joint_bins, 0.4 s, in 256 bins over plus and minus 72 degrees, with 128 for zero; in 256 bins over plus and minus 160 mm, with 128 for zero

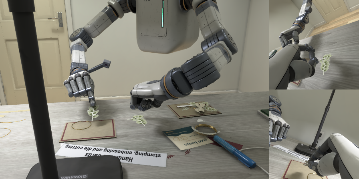R joints 50 25 -80 75 -135 -13 -152, 527 89 60, 30 71 -63, 57 40 72, 0, tips 15 39 124, 17 50 125, 7 45 64, -10 42 58, -22 41 52. L joints 45 33 -18 49 90 -102 -98, 461 223 33, -3 -30 -95, 9 95 -31, 0, tips 33 -78 95, 29 -110 122, 6 -41 64, -10 -38 59, -22 -37 55. Torso joints 510. Camera 904 551 296, -73 -60 -32, -63 78 -2

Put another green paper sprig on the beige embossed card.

136 118 119 112 127 122 137 0 128 128 128 128 128 128 128 128 128 128 128 128 128 128 128 128 128 128 128 128 128 128 0 128 128 128 128 128 128 128 128 128 128 128 128 128 128 128 128
